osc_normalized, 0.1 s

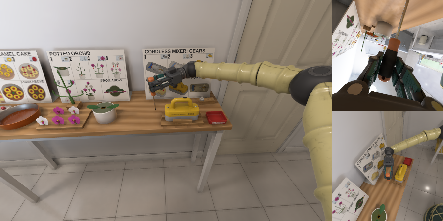R 767 179 178, -52 83 -18, -85 -53 0, 32. Camera 136 13 514, 78 12 -61, 16 -99 0

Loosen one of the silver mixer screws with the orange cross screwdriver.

[0.005, -0.007, -0.013, 0.065, 0.040, 0.000, 0.60]
